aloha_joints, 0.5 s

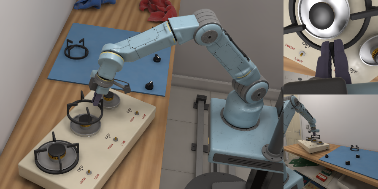R joints -30 36 -12 82 -4 56 -24, 636 244 178, 25 11 -96, 41 -91 0, 5. Torso joints 507. Base. Camera 427 1462 1252, 3 -77 -64, -99 -12 9
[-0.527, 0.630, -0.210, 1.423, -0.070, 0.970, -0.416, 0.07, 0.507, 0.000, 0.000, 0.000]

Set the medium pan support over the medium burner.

[-0.549, 0.647, -0.197, 1.459, -0.049, 0.898, -0.386, 0.00, 0.507, 0.000, 0.000, 0.000]
